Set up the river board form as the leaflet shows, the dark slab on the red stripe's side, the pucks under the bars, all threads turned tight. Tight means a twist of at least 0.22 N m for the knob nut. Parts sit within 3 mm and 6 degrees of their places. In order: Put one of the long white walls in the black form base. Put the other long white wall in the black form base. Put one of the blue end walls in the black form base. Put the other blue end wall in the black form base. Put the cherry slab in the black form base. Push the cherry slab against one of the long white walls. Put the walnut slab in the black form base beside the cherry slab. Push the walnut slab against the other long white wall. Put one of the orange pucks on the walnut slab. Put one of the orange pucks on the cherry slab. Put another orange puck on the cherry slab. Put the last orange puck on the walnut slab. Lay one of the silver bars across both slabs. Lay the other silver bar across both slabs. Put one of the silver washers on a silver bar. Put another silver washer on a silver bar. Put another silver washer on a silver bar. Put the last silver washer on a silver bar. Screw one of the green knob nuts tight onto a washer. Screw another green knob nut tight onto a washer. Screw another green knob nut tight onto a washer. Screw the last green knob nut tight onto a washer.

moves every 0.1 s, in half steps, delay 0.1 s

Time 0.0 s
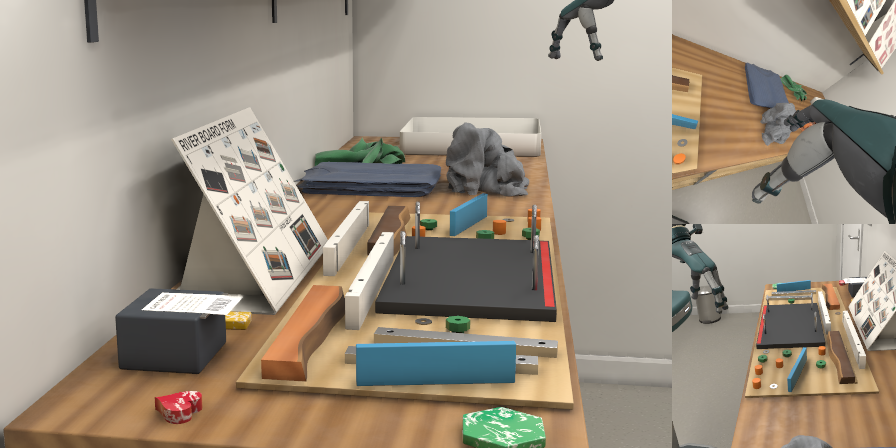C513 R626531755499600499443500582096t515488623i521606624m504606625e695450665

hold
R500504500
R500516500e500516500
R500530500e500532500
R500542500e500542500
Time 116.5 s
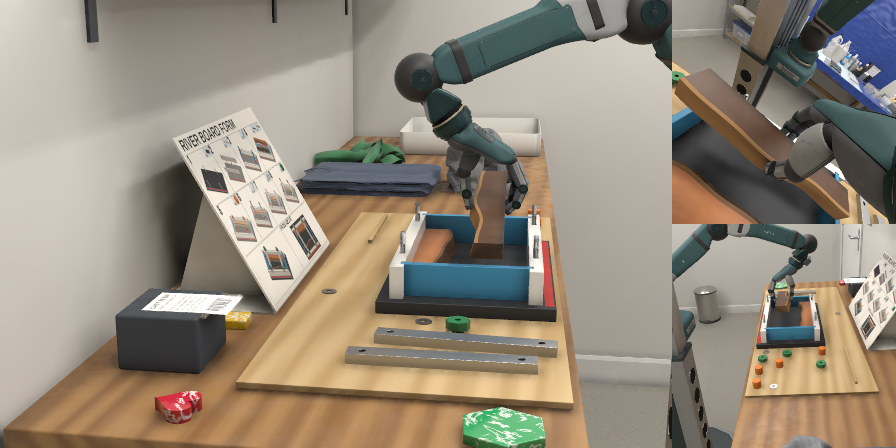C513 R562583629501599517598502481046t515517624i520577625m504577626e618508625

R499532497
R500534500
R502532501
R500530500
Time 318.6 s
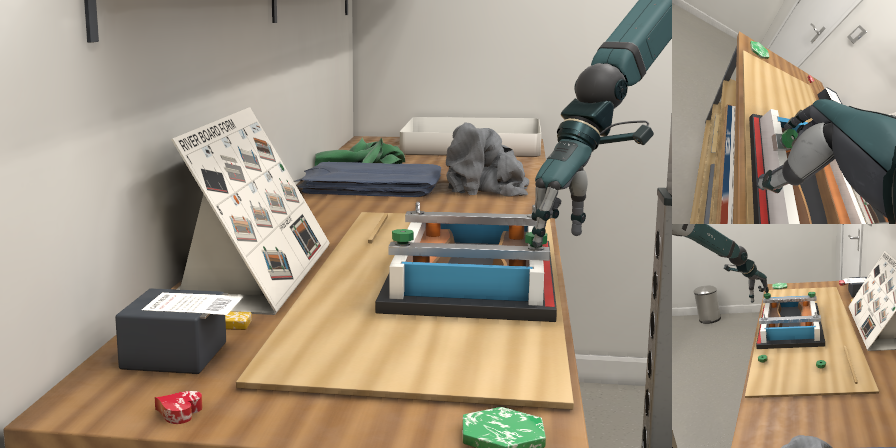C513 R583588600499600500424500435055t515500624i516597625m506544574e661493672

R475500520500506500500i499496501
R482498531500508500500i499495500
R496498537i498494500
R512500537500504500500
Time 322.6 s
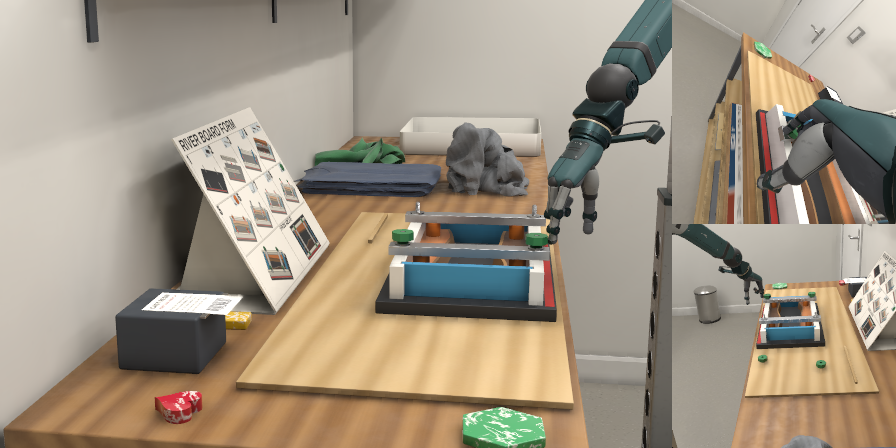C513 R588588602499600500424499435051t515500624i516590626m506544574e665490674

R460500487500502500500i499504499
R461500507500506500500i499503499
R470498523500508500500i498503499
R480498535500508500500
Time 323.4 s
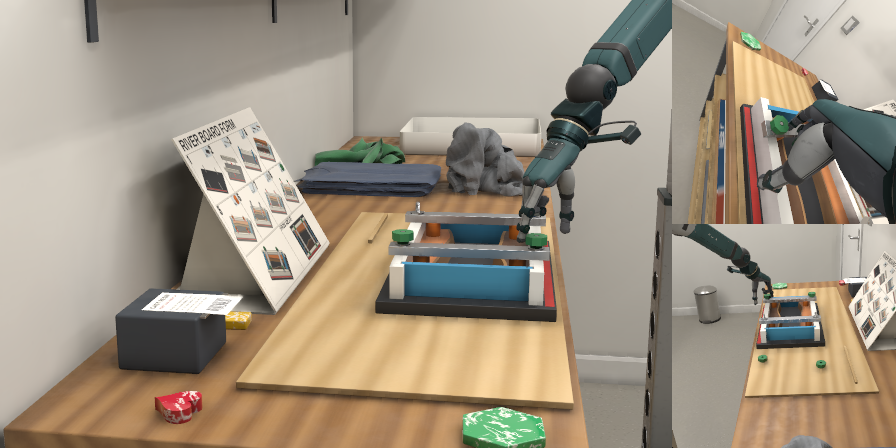C513 R580589607499600500421499439056t515500624i513599624m506544574e661492674

Ri501492502
Ri502494501
Ri502497501
hold
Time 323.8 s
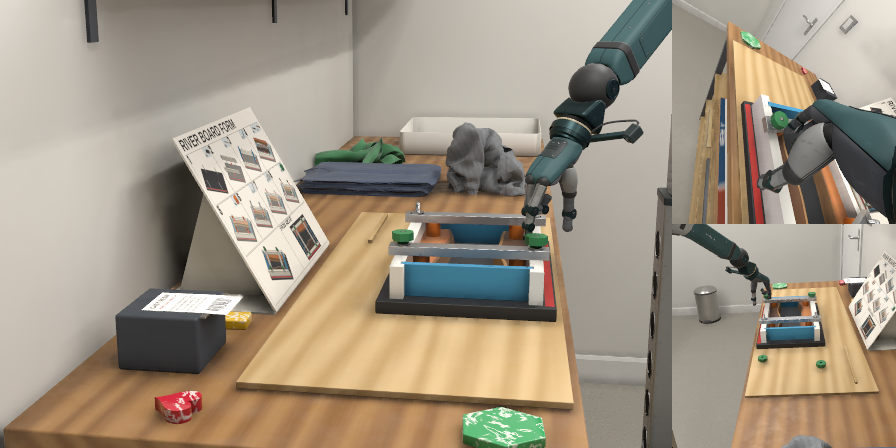C513 R581588609499600500421499439052t515500624i514590626m506544574e662491676

R498500499t500506500i501494500
R492500503504496501500t500512500i501490500
R485502507507490505500
R477502500510486508500t500511500i500491500
R475500488510484508500t500508500i500495500
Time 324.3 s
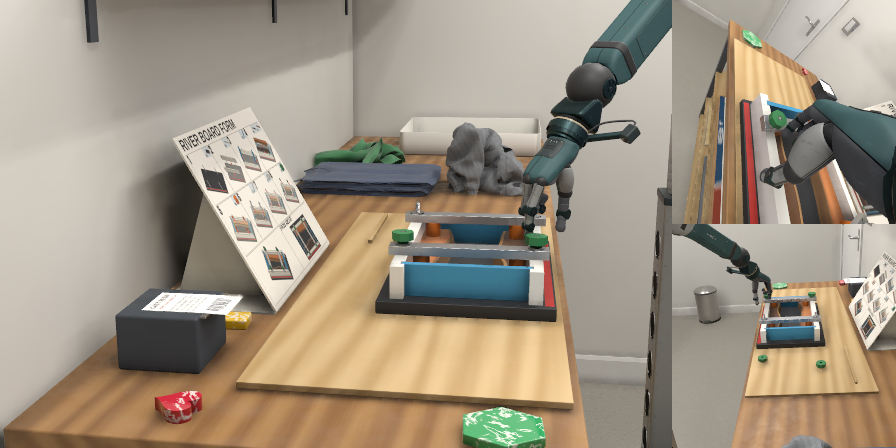C513 R579589610497600502423499437038t515510625i515581626m506544574e661491675

R476500478510484508500t500503500i500496500
R482500474507482509500t500502500
R487500472507482509500t500500499i500497500
R492500471507484509500t500506499i500492498m500500498
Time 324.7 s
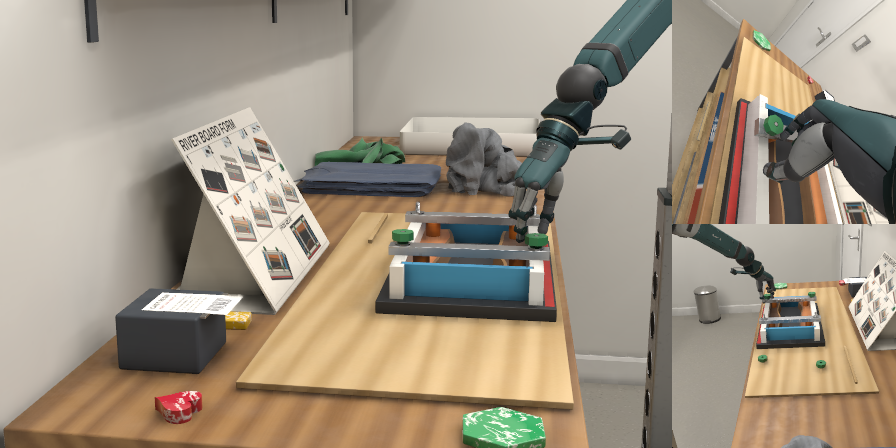C513 R574589606491599508431500427029t515516625i515576626m506544574e658494672

R497500473505484508500t500502500i500500499m499500500
R504500474505484508500
R510500474505482508500i500505501m500500501
R512500475505484508500t500499500i500502500
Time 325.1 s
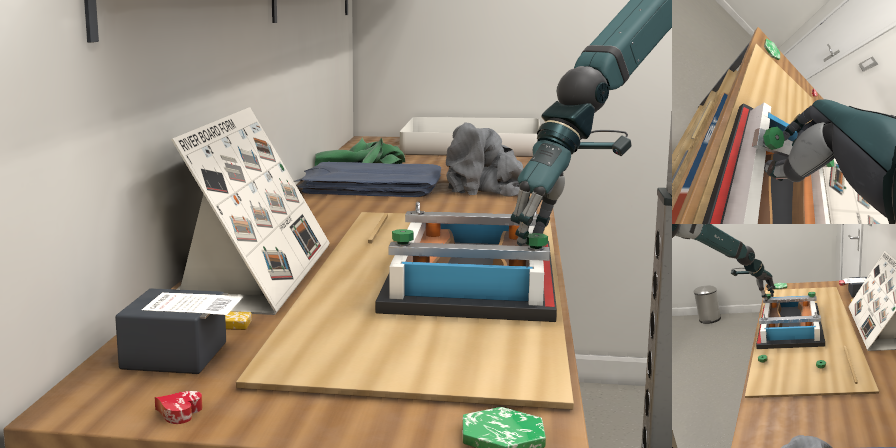C513 R573589600483598511441499419025t515519624i515574625m506543574e657496669

R508500486503490503500
Ri500499500
hold
R501500498500500500500
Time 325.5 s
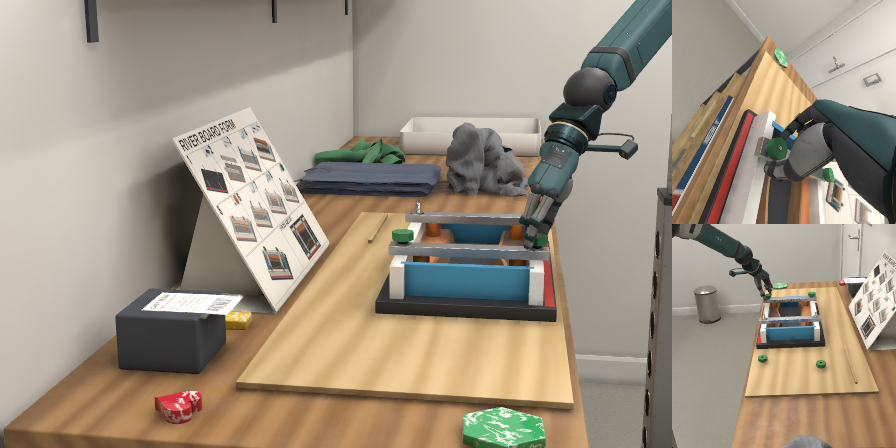C513 R574589597479597513448500415027t515518624i515576625m506544574e657497668

Rt500505500i500496500
Ri500495500
hold
Rt500504500i500495500
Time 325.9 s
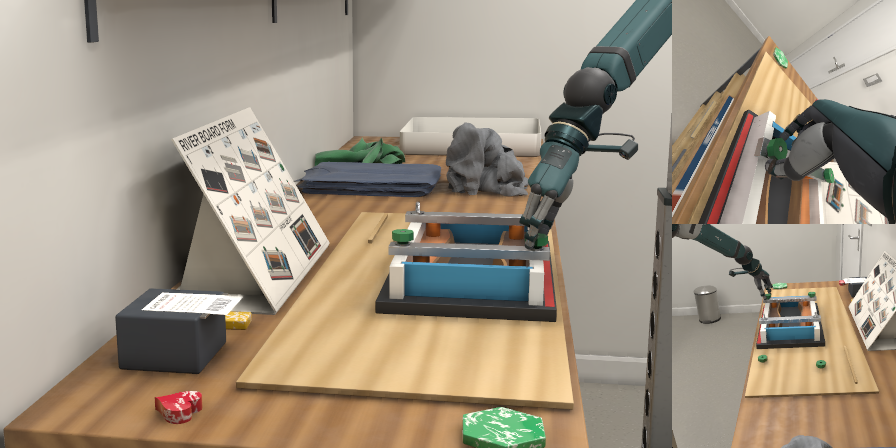C513 R574589597479597513448500415021t515522624i515572625m506544574e657497668

Ri500495500
Rt500503500i500495500
Rt500499500i500498500
Rt501510498i501490497m500500499
Rt502522494i503479493m500500497
Rt503531489i505471488
R502498501498502499500m500500497
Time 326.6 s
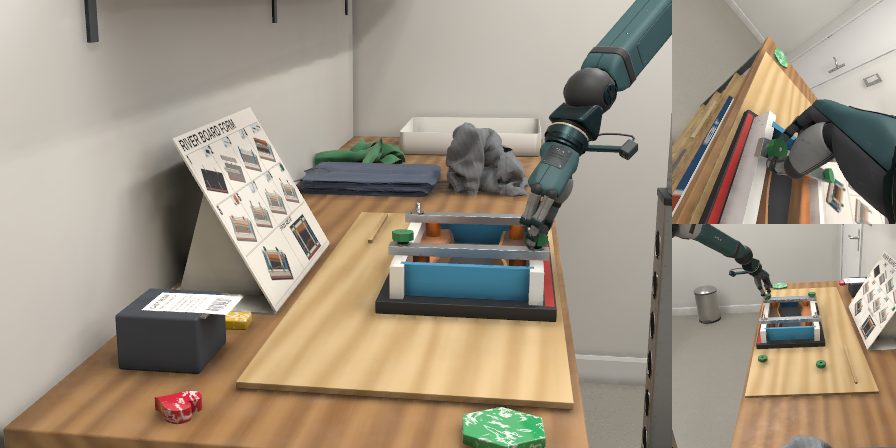C513 R574589597479597513448500415015t515525624i516567625m506544573e657497668

R499500502495514492500i505471488m500500497
R497500501489526483500m500500497
R497500501486532482500m500500497
R497502503483532483500m500500497
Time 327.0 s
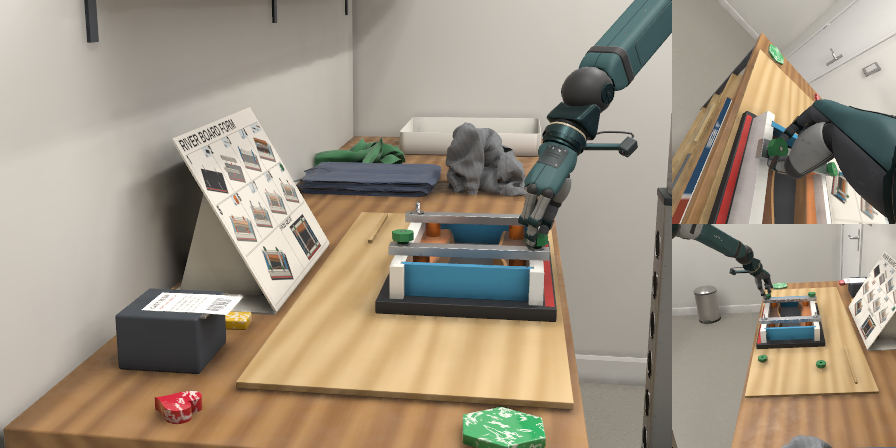C513 R574589597486599510440500420014t514527624i516567625m506544569e657497668

R497502503483532483500
R499502504482532485500m500500497
R499502504482532485500
R499502504482532487500
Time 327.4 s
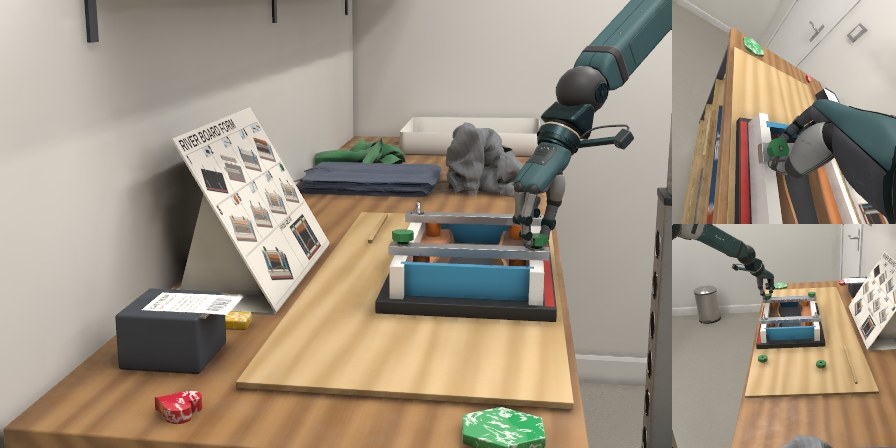C513 R574589597500600499422499437013t513527624i516567625m507544566e656497669

R499502504479532488500t506529489m500501498
R500502506478532490500
R500502506476532489500
R500502504478530491500
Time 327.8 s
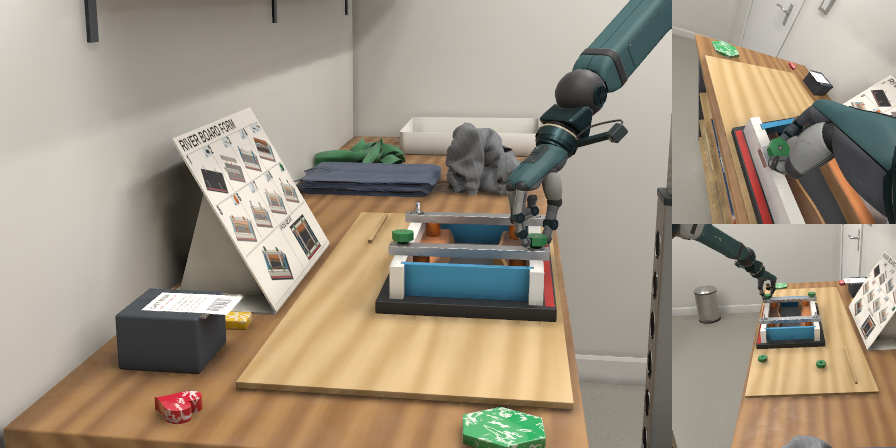C513 R574589597507598483409499458014t514527624i516567625m507545563e656497670

R501502503485518494500
hold
hold
R501502503493510497500
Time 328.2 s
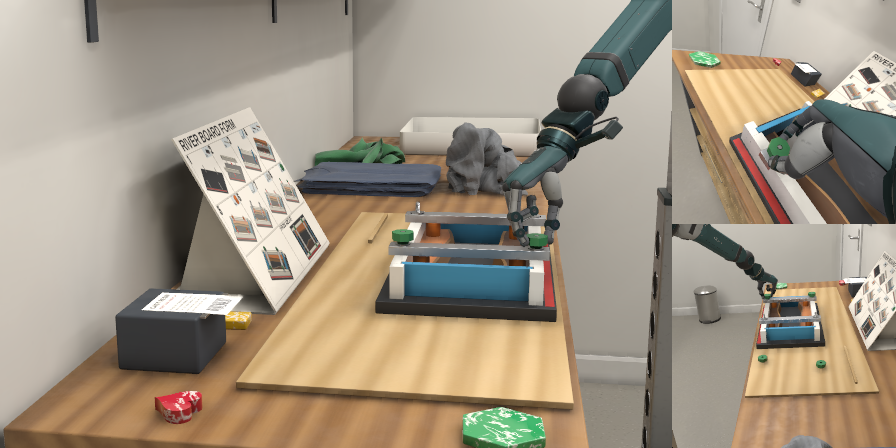C513 R574589598508596472404500472014t514527624i516567625m507545563e657496671

R501502503482520495500
R503504503478522496500
R503504503478522496500
R501502503486514497500t506528490
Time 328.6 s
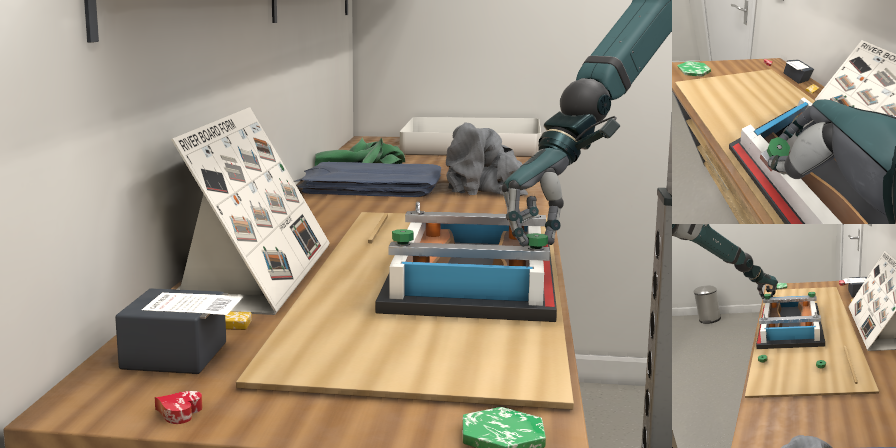C513 R574589598507592461402500483014t514527624i516567625m507545563e658495672

hold
hold
Rt505522493i503477492
Rt501508498i501492498
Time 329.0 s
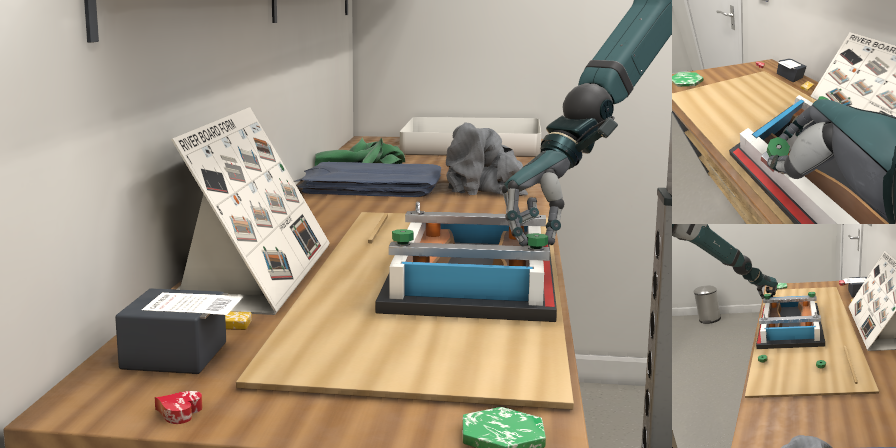C513 R574589598505589455401500489014t515527624i516567625m507545563e658494672

Rt500499500i500501500
Rt499497500i500503500
Rt500495500i500504500
Rt500491500i500508500m500499505
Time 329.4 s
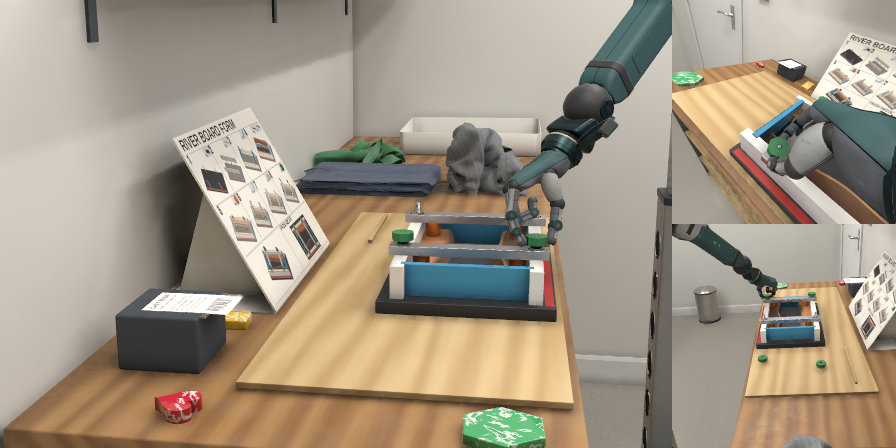C513 R574589598505589455401500489018t514525624i516570625m507545563e658494672

Rt501493500i500508500m500498507
Ri500503500m500498508
R500500500502498501500t501499500m500500506
R501500498507492503500m500501504
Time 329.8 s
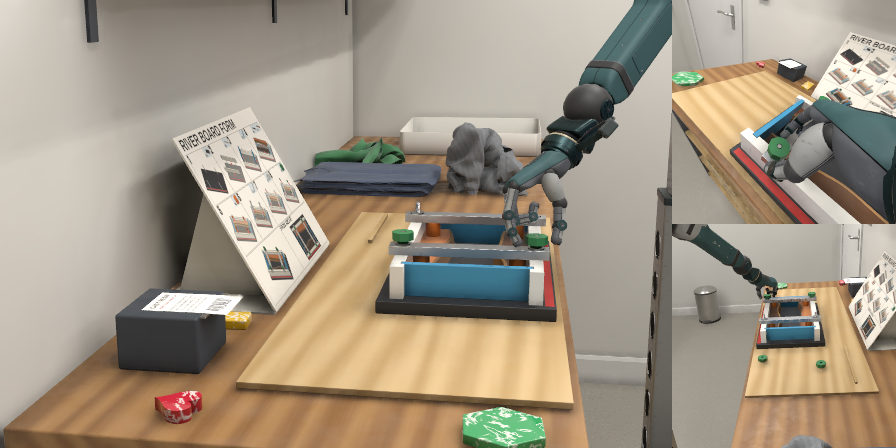C513 R574589598505589455401500489027t515517624i516577625m507542570e658494672

R499498497517482506500m500501503
R498496495527470508500
R498498493533462508500
R501498492536456512500
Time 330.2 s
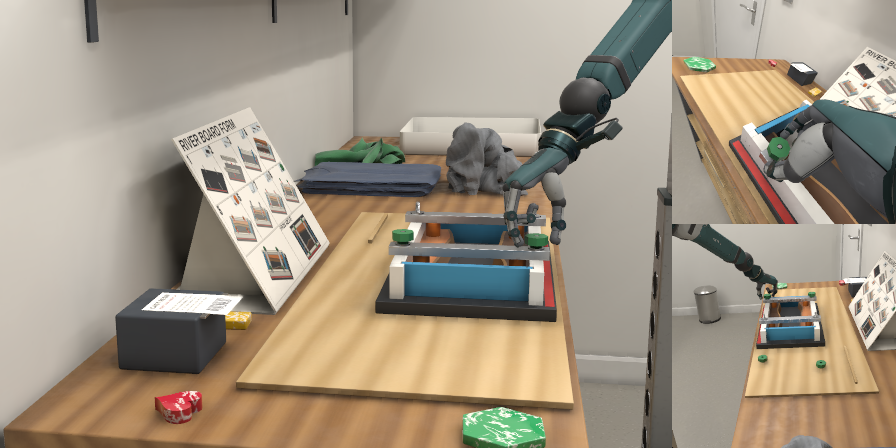C513 R574589598507595470404498472027t515517624i516576625m506544574e657495671

R503498493535452515500
R503498493531450518500
R502500494529454520500
R504500495523458517500
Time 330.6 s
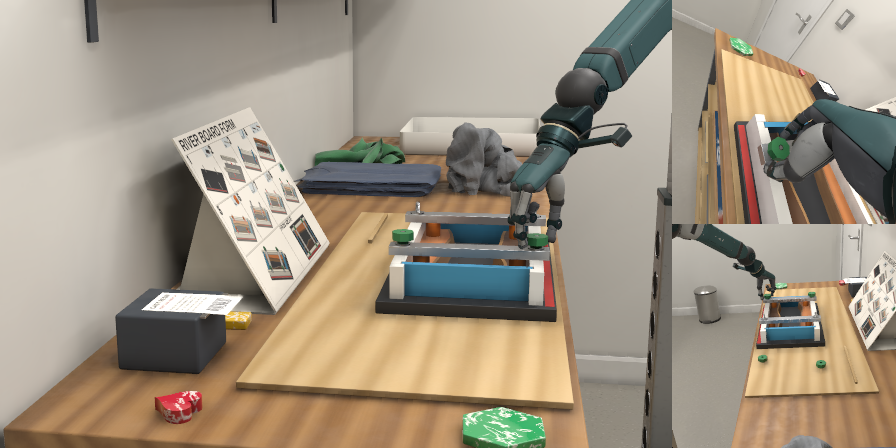C513 R574589597501600497420499440027t515517624i516576625m506544574e656497669

R506500496519464518500
R503500497515470516500
R503500499512476513500
R503500499508486507500
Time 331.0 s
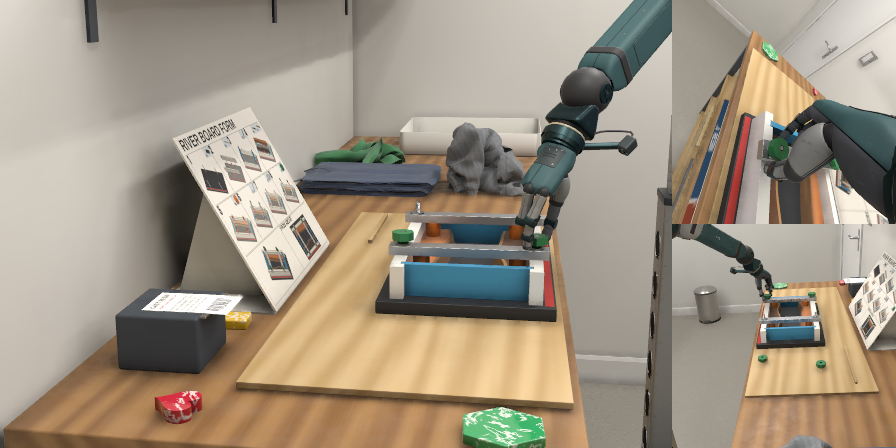C513 R574589597487599509438499421027t515517624i516576625m506544574e657497668

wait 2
R500500500500500500500
Rt500505500i500496500
hold
Ri500496500
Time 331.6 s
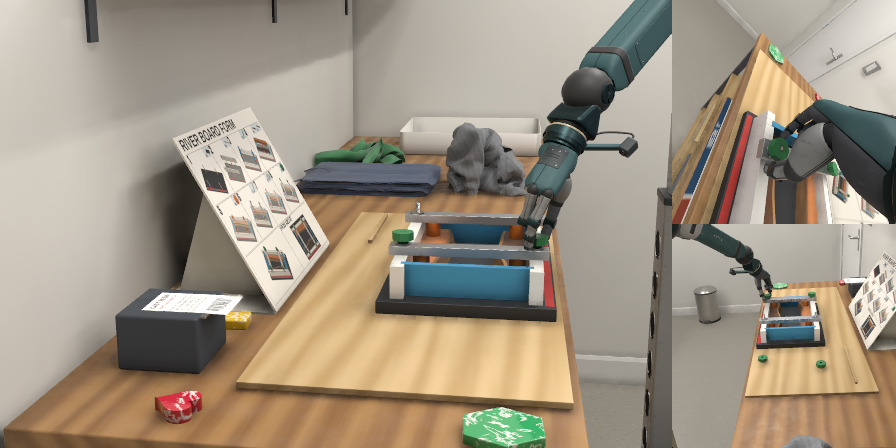C513 R575589597485598511442500419026t516518624i516575625m506544574e657497668

Rt499503500i499496500
Rt499503500i499496500
Rt500503500i500496500
Rt500503500i500495500
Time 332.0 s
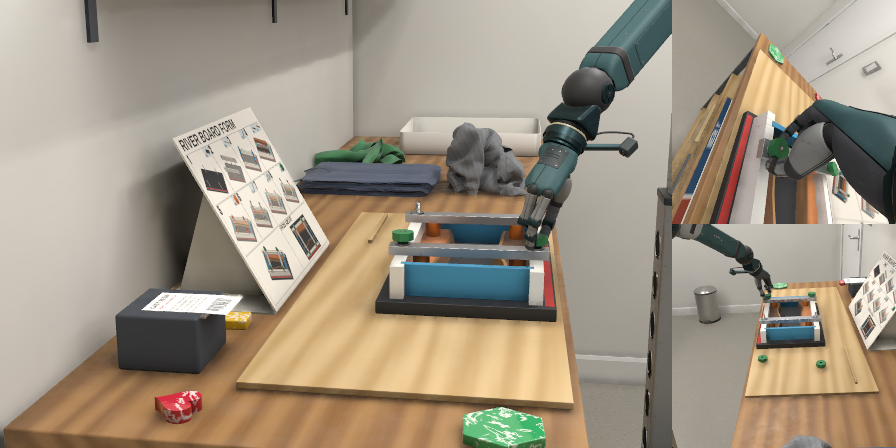C513 R575589597485598511442500419019t515523624i515570625m507544574e657497668

Rt500503500i500501500
R500500500t500504500i500501500
Rt501509498i502488497m500500499
Rt502520494i503476493m500500497
Rt503529489i505469488
R500500500498502499500m500500497
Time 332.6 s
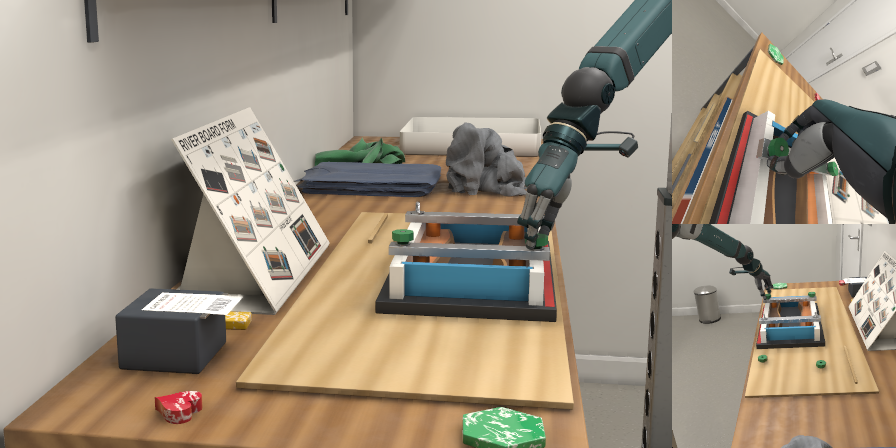C513 R575589597485598511442500419014t515527624i515568625m507544573e657497668

R497500501494514493500t503530489i505470488m500500497
R495500502489526485500m500500497
R495500502486532482500i504470488m500500497
R497502501483532483500
